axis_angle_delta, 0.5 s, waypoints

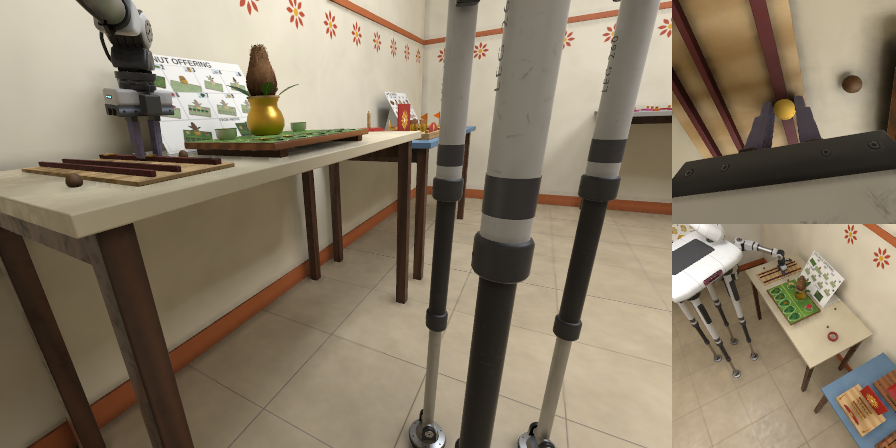R 736 -130 808, 12 -5 -99, -39 -92 0, 26. Base. Camera 243 496 866, 15 -93 -33, -99 -14 -5

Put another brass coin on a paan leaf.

position: -3.0 -1.2 2.7; rotation: -0.94 0.25 -0.22 0.1; gripper: 2.0
base: 0.0 0.0 0.0
